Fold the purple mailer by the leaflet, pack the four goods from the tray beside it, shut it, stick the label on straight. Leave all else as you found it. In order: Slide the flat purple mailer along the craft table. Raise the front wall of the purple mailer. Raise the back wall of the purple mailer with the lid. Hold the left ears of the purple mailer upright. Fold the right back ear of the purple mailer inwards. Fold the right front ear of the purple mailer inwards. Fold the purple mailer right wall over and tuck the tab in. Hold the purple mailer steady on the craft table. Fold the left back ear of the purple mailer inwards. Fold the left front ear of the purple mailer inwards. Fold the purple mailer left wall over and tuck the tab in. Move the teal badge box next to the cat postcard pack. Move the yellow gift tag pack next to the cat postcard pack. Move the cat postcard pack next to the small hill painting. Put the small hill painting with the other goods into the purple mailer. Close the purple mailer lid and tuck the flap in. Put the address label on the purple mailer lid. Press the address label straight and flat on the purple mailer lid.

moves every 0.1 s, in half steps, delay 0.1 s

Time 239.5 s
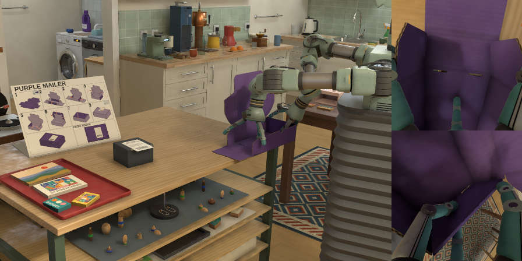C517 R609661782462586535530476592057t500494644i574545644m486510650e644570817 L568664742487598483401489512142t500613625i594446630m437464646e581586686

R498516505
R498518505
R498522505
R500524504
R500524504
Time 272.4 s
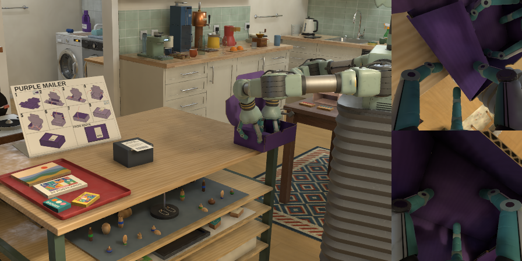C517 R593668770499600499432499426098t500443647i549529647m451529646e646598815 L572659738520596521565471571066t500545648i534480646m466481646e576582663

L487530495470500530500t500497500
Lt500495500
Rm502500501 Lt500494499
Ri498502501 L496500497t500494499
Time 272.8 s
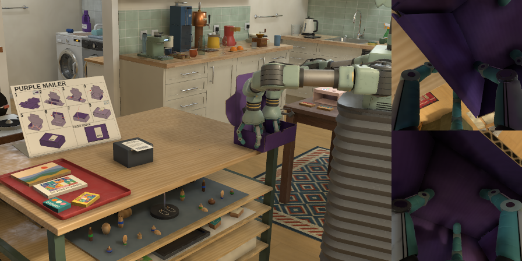C517 R593668771499600499432499426098t500443647i549529647m451529646e646598815 L570664737504600505567493574066t500544648i534480646m466481646e577579670

L497500499
Lt500495499
Rm501500501 Lt500494499
Lt500497499i497502500m503501500
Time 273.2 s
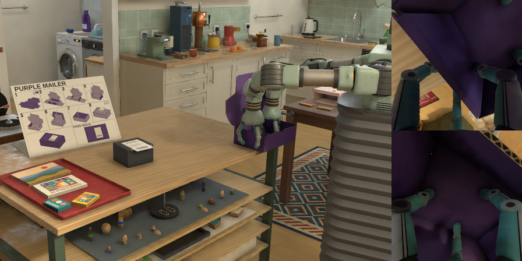C517 R593668770499600499432499426098t500443647i549529646m451529646e646598815 L570664737504600504568494574064t500542647i534480646m466481646e577579670

Lt500499499i496502500m504502500
L497498499498498501500i496502500
Ri498502501m501499501 Lt500499500i496502500m504502500
Lt500499500i497502500m504502500
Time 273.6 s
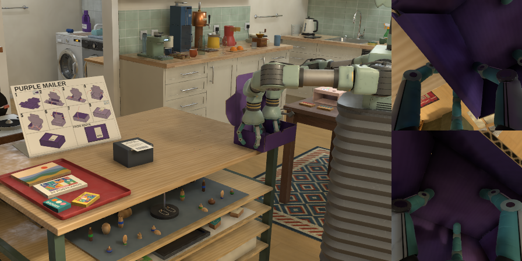C517 R593668770499600499432499426098t500443647i549529646m451529646e646598815 L570664737503600504567495574060t500543646i530482646m469482646e577579670

L499498498498500501500t500499500i497502500
Ri499501501 L499498498t500499500i497502500m504502500
L499498498499500503500t500499500i497502501
L497498499499500503500t500499500i497502501m503502501
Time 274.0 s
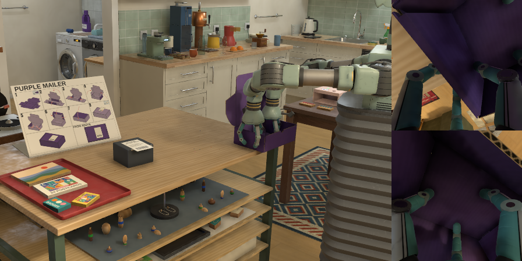C517 R593668770499600499432499426098t500443647i549529646m451529646e646598815 L569664737503600503567496574055t500544647i527484646m473484646e577579671

Rt500501501 Li496502500m503502500
L500498500496500502500t500499500i495503500m504502500
Ri499502502 L500498500t500499500i495503500m505503500
Li495503500
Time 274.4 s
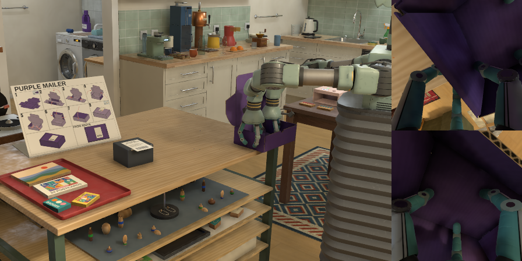C517 R592668770499600499432499426098t500443647i549528646m451528647e646598815 L569664737502600502567497574050t500545647i523487647m477486647e577578671

Rm500500501 L498498501498500501500i495503500m504503500
Lt500499500i495503500m504503500
Rt500502500 L499498498499500503500i495503500m505503500
L499498498i495503500m505502500
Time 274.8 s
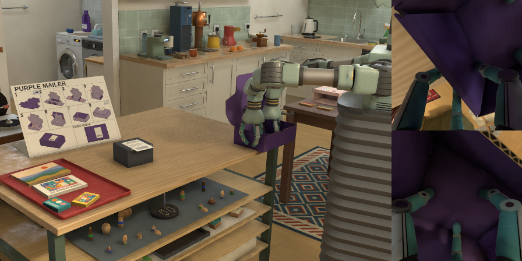C517 R592668770499600499432499426098t500443647i549528647m451528647e646598815 L569664737501600501567498574041t500546647i517490647m482490647e577578672

L499498498498500501500i495503500m505502500
Ri500502501 L499500498498500501500t500499500i495503500m505503500
Li495503500m505503500
L500500500t500499499i495503499m505503499
